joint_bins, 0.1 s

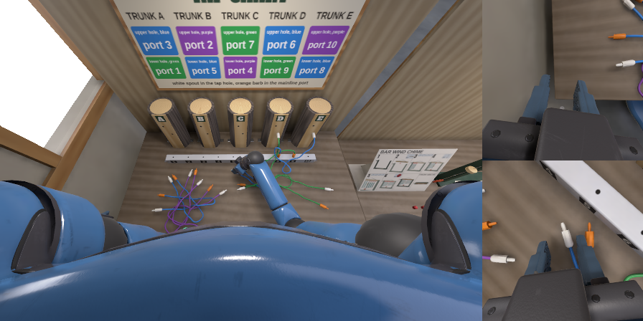R joints -24 3 93 15 -74 -29, 475 25 930, 23 38 -90, 79 -61 -5, 38. L joints 87 -6 130 30 -106 -90, 205 549 1092, 50 22 -84, -19 -92 -35, 35. Torso joints 831. Base. Head 0 62. Camera 95 0 1738, 47 0 -88, 0 -100 0

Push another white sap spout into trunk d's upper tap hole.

131 127 128 133 129 113 95 128 128 128 128 128 128 96 128 128 128 128 128 128
